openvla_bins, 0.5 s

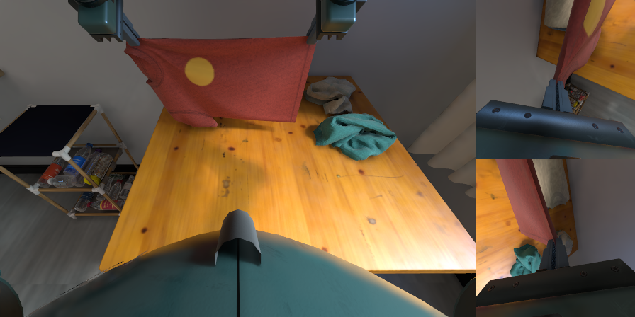R 163 -269 431, -1 2 100, 0 -100 2, 4. L -231 -264 431, 0 3 100, 0 100 -3, 3. Base. Head 0 50. Camera 1202, 0 -64 -77

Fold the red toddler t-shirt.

128 197 134 113 128 128 9 128 196 133 114 128 128 8 128 128 128 128 128
